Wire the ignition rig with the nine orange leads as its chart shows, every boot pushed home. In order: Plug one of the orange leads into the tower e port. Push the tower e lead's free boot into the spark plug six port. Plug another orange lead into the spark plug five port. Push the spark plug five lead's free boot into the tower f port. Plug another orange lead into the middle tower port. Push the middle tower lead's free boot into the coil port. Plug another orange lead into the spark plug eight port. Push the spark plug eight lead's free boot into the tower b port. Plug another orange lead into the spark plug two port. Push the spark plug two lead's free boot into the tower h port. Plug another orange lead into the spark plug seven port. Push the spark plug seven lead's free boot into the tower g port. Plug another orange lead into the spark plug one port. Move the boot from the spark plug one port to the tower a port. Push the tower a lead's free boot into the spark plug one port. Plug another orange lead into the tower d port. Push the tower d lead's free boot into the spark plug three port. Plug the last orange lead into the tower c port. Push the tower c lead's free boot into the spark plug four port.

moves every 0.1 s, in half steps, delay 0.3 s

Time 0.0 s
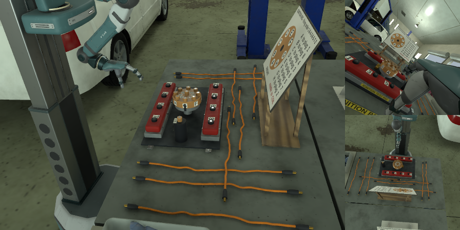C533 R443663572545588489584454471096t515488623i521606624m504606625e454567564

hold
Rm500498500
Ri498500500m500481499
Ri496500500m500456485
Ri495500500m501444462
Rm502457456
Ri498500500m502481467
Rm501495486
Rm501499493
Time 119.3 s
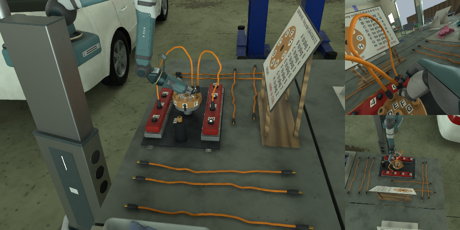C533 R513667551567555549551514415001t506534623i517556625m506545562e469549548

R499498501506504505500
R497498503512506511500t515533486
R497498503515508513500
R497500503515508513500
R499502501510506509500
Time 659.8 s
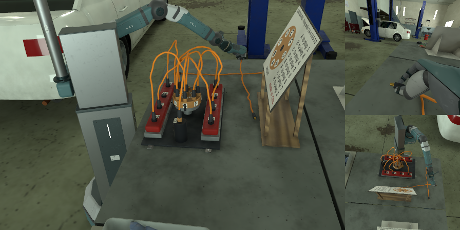C533 R591688676525582551593493465002t514534624i517558625m507545563e478601639

Rt507533485i505470485 B541499488
B549499486
B556499485
B561499485
B565499483
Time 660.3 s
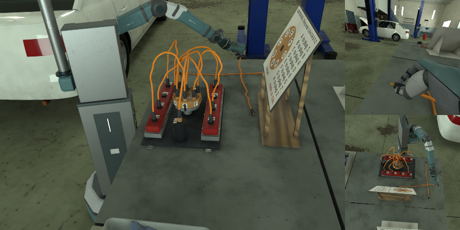C533 R592688687527582550592493461002t515534624i516558625m507545563e478601654

B569499482
B572499481
B573499480
R500500497 B574499480
B573498480
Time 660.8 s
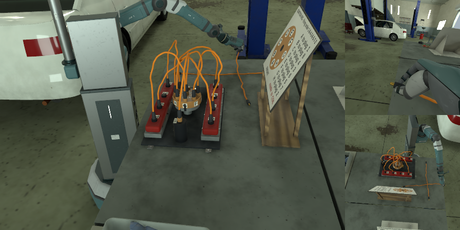C533 R594688707530582549590493456002t516534624i516558625m507545563e478601677

B572498480
B569499482
B565499485
R499500501 B560499484
B555499485
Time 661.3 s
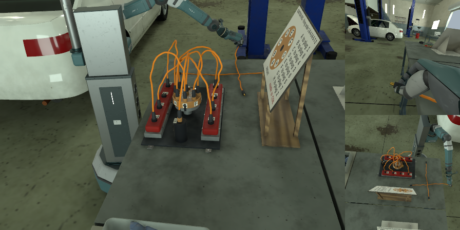C533 R598688733534582546586493449002t516535624i516558625m507545563e481601715

R500500500 B548499488
B541499490
B533500492
B524500495
B515500496
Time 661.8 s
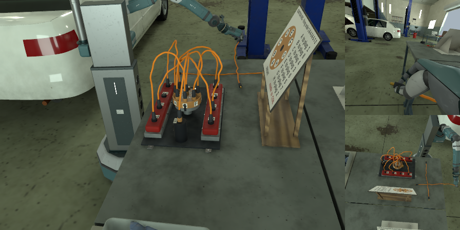C533 R602689750536582544583493445002t516535624i516558625m507545563e484601738

B507500497
hold
hold
hold
hold
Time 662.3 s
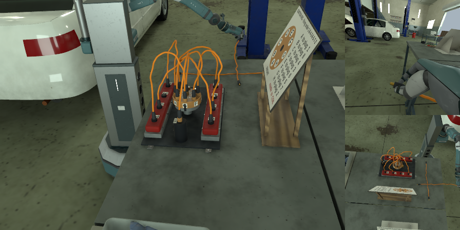C533 R604689755537582544583493444002t516535624i516558625m507545563e485601745

R487498499495496503500
R471494496488490508500
R456490492481484512500
R444488490475480515500
R431488489471474520500
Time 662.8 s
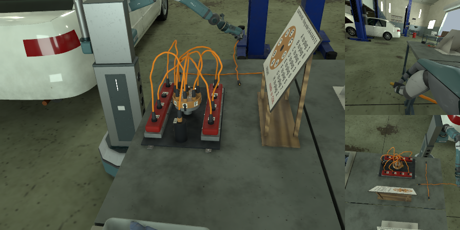C533 R602689755534584542584493446002t516534624i516558625m507545563e485600745

R423488487469470523500
R421488486467466524500
R423490484469464526500
R426490484470462527500
R428492484472462528500
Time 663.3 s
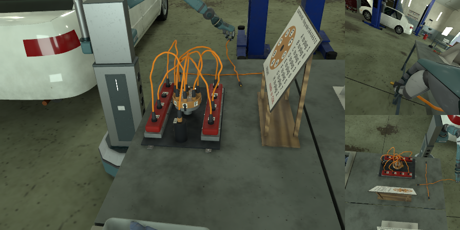C533 R582686751510597523595497470002t517535624i516559625m507545563e477585744

R430492482473460527500
R431494481476458527500
R434494481477458525500t503532485i506469484
R435496479479458527500
R438496479482456526500
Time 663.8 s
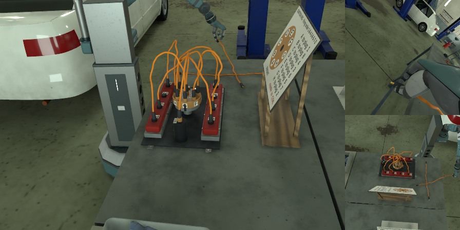C533 R564684746487599500599513499002t517535624i516559625m507545563e471578743

R439496478483456528500
R442498475486456528500
R443500473489456528500
R445500472490454526500
R446500473493454526500
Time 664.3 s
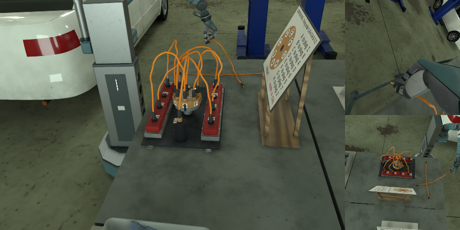C533 R547683740470592475587537532002t516535624i516559625m507545563e467573742

R446502473494454527500
R448502472497454527500
R449502470500454527500
R452504470503454527500
R452506470506454527500
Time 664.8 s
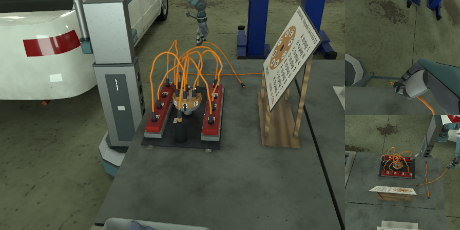C533 R531683731465581454553558561002t516535624i516559625m507545563e466572740

R453506469508456526500
R454506467511456526500
R456508468514456526500
R456508468517456526500
R459510468520458526500
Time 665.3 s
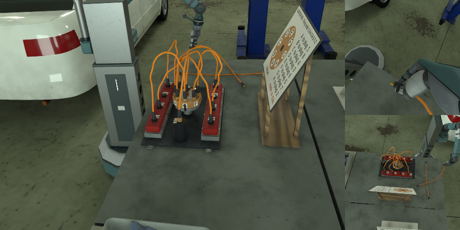C533 R520684723467576444515562577002t516535624i516559625m507545563e466572737

R460512467523460526500
R463514467527462524500
R464518465528462523500
R465522464532464521500
R465528464534466519500
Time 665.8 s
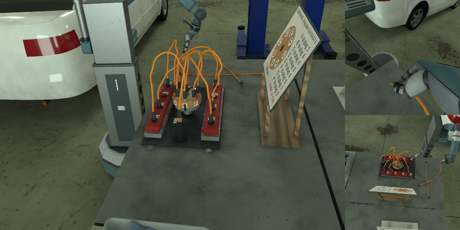C533 R509686714471579447471546584002t516535624i516559626m507545563e469576732

R468534466535470518500
R476544473530476514500
R483548480523484510500
R491542489513490506500
R497530497506496503500
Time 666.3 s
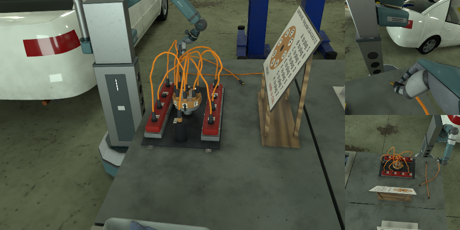C533 R500694705471588463440513579002t517535624i516559625m507545563e473584723

R500516500t502531485i506468483
hold
hold
hold
hold
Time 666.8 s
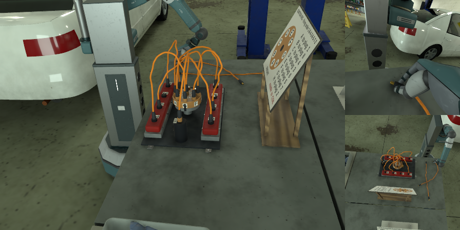C533 R499702703469590470435504576002t517535624i516559625m507545563e477592719

hold
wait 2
Rt501526489i505474488
R500502500t500510497i501489497
Rt500499500i500501500
Rt500497500i500503500
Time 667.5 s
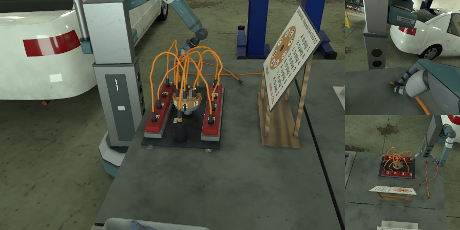C533 R499702703469590469436504576002t517535624i516559625m507545563e477592719

Rt500496500i500505500
Rt499491499i500510499m500500502
Rt498491499i500510499m500499507
Rt498495500i499505500m500499505
Rm500500506
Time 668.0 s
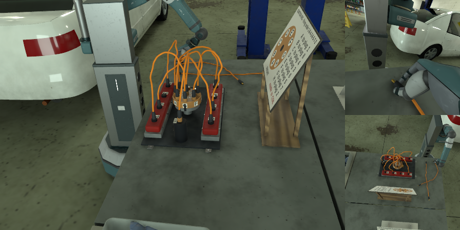C533 R499702703469590469436504576010t517529624i516565626m507545563e477592719

Rm500500506
Rt500501500i500498500m500500502
Rt500501500m500500502
R501494501m500500502
R501484501
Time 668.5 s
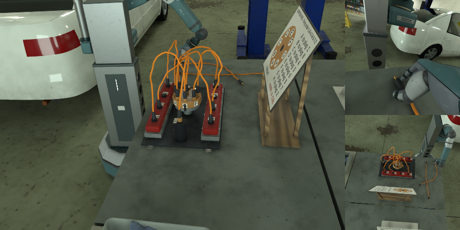C533 R499702703469590470435504576018t515524624i515570626m507544572e477592719

R503472503500498500500
R507462504
R516456506500498500500
R523456507500496500500
R523462507
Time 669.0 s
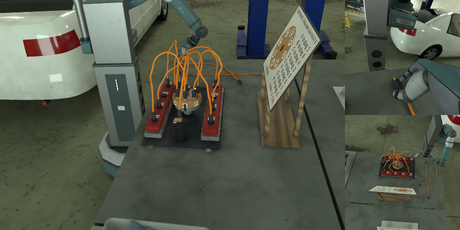C533 R499697703470590469435504576016t515525624i515569626m507544574e475589720

R519472506500496500500
R512484505
hold
hold
hold
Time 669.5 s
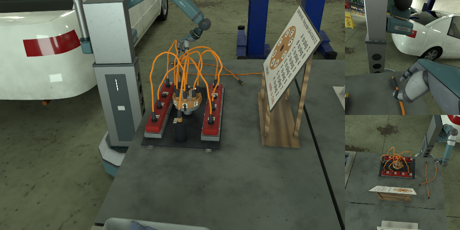C533 R504688705471590468433504574016t515525624i515569626m507544574e474586723

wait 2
B502500497
B508500489
B517500475
R500498500 B525499461
B533498448
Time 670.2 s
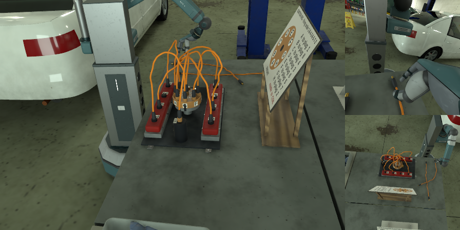C533 R504688705471590469433504575016t515525624i515569626m507544574e475586723

B540498439
B545497433
B549497426
B552496422
B553496421
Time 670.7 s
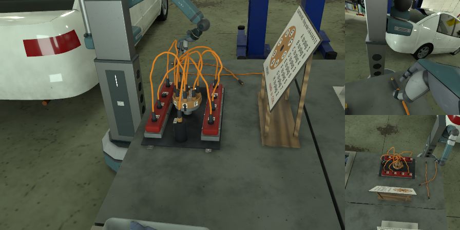C533 R502688704465590475449504586016t515525624i515569626m507544574e476586727

R500502500 B551496422
B549497427
B545497433
B540497440
B532498450
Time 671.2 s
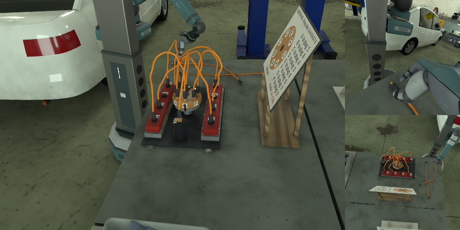C533 R498688703460590486475504597016t515525624i515569626m507544574e480587732

B524499464
R500498500 B516499477
B508499489
R501500501 B502499494
B499499492
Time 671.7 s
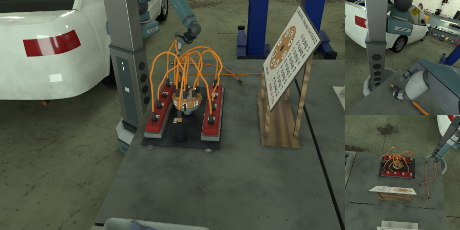C533 R496688703458590492491504599016t515525624i515569626m507544574e482586735

B499499484
B500499476
R499500499 B500499469
B500499463
B500499458
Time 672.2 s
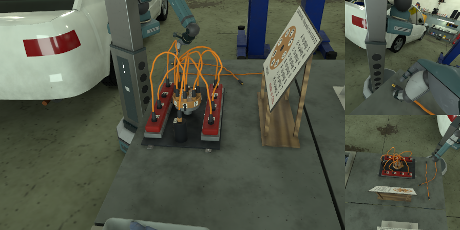C533 R494688701457590494494504600016t515525624i515569626m507544574e482586734

B500499452
B500499446
B500499441
B500499436
B499499432
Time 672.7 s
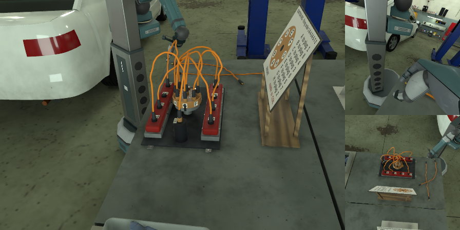C533 R481688693457590500509504600016t515525624i515569626m507544574e475587728

R497500500 B499499427
B499499423
B500499419
B500499417
B499499415
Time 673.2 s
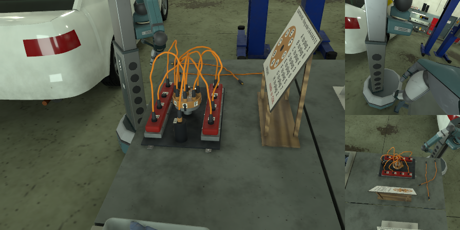C533 R457688683459590511533504594016t515525624i515569626m507544574e460587719

B499499414
B499499411
B499499411
B499499411
B499499411
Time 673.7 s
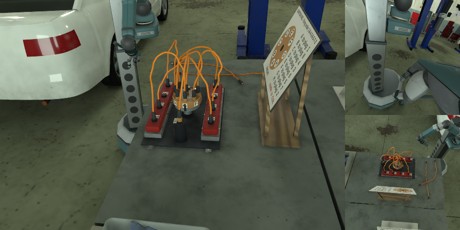C533 R423688680464590524562504578016t515525624i515569626m507544574e435587712

B499499413
B499499414
B499499416
B499499418
B499499421
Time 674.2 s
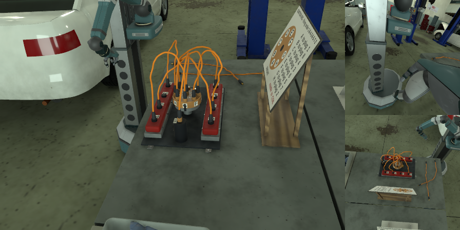C533 R391688687474590534584504555016t515525624i515569626m507544574e413587714

B499499425
B499499430
B499499433
B499498438
R501498499 B499498443
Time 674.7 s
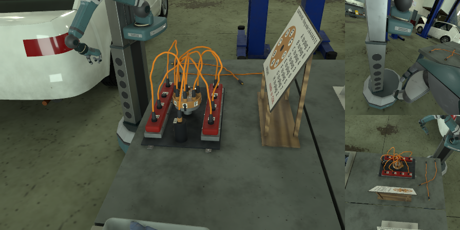C533 R368688700483590539595504532016t515525624i515569626m507544574e398587720

B499498449
B499498455
B499498461
B500498467
B500498474
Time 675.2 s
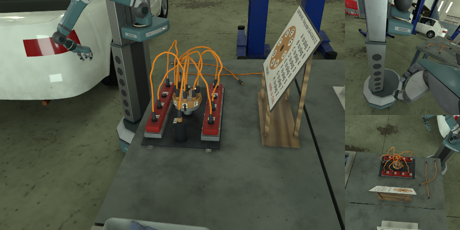C533 R351688716492590542599504510016t515525624i515569626m507544574e383586730

R501500499 B500498482
B499498489
R501500499 B500498494
hold
hold
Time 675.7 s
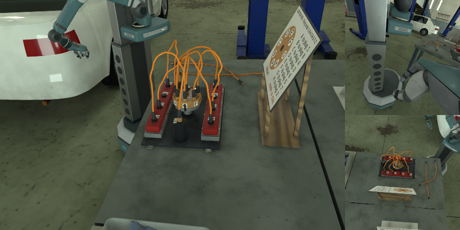C533 R346688723496590543600504502016t515525624i515569626m507544574e379586734

hold
hold
R508498488500496500500 B500500500
R519498476500494500500
R532496461503488500500
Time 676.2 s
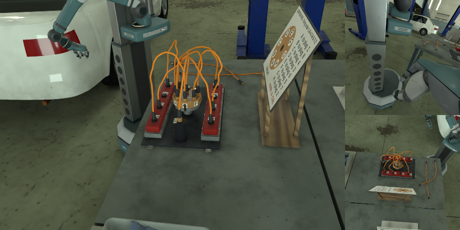C533 R346688724496590543600504501016t515525624i515569626m507544574e379586734

R543494450503486500500
R556494438503480500500
R569492430503476500500
R584492425504472501500
R596492423504470501500
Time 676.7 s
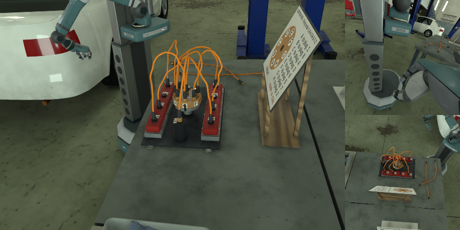C533 R354687713491589544599504513016t515525624i515569626m507544574e385585727

R604492427504468501500
R608492433504468501500
R610492443504468501500
R614494451504468501500
R618496458504466501500
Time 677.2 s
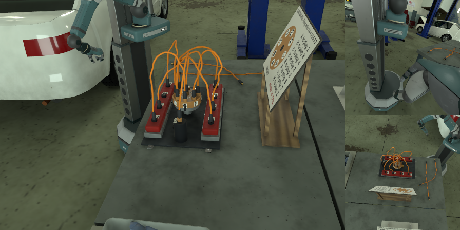C533 R377685694478588543593505537016t515525624i515569626m507544574e399583716

R621498467506466503500
R623498476504466504500
R625500486503466503500
R626502495503466503500
R626504503503466503500
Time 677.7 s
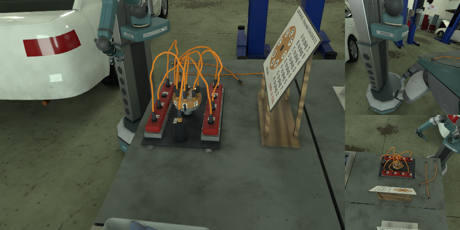C533 R408684682464585539577504563016t515525624i515569626m507544574e421581706

R625504513504464504500
R624506523504464504500
R622510532502464504500
R618512542502464504500
R615514552502462504500
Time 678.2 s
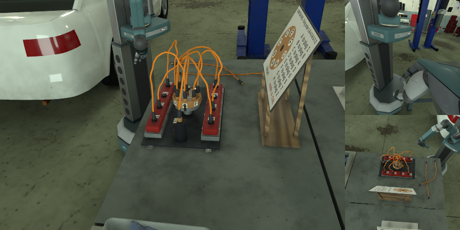C533 R442684682449582527553505585016t515525624i515569626m507544574e446580705

R611514559502462504500
R603516568500462506500
R597518574500464506500
R583518575500466506500
R570516571499468504500
